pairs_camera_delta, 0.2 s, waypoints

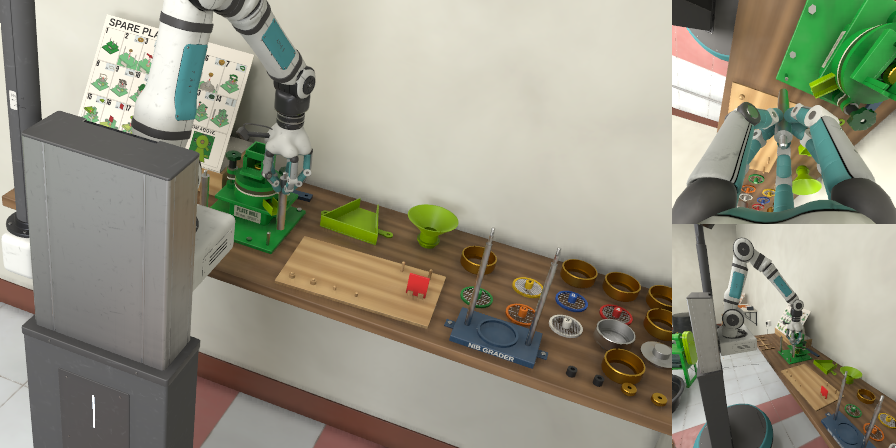R -116 -88 1877, -12 84 53, 77 -26 58, 14, tips 0 -16 146, 14 -5 147, 9 11 147, -9 12 146, -15 -5 147. Base. Camera 1119, 13 -84 -53

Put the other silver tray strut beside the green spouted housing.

position x=-23 y=+3 z=+7 rotation rx=+0.1 ry=-0.3 rz=+0.5 grip=-14 thumb thumb_x=+0 thumb_y=+12 thumb_z=-7 index index_x=-19 index_y=+4 index_z=-11 middle middle_x=-10 middle_y=-17 middle_z=-11 ring ring_x=+11 ring_y=-14 ring_z=-10 little little_x=+18 little_y=+7 little_z=-11 | base forward=+0 left=+0 turn_left=+0.0
